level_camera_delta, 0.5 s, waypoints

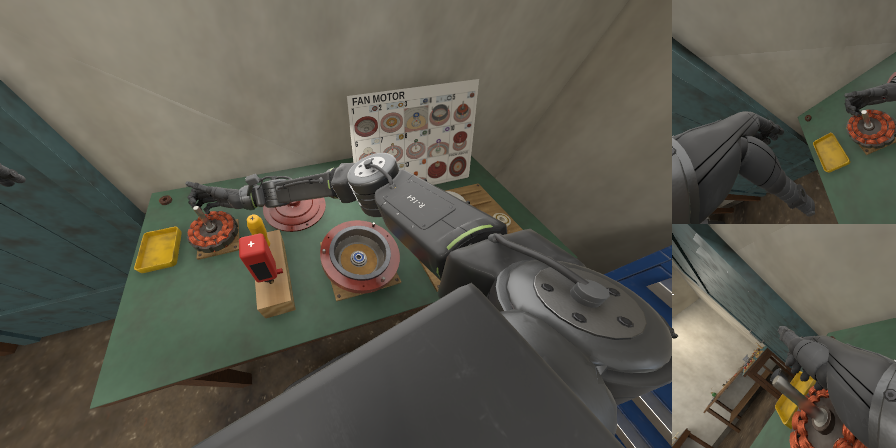R -345 418 351, -64 0 -77, -77 0 64, 0, tips 53 81 67, 19 62 84, 4 65 90, -11 60 85, -26 53 73. L -444 219 202, 0 100 0, 46 0 -89, 81, tips 13 10 103, 18 -89 104, 3 -90 105, -11 -90 102, -24 -88 86. Base. Camera 536, 0 80 60, 100 0 0

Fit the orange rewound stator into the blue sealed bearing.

R486505460499500500500t502500500i500501501m500501502r500501501l500500502 L500500500500500500500 B500500500
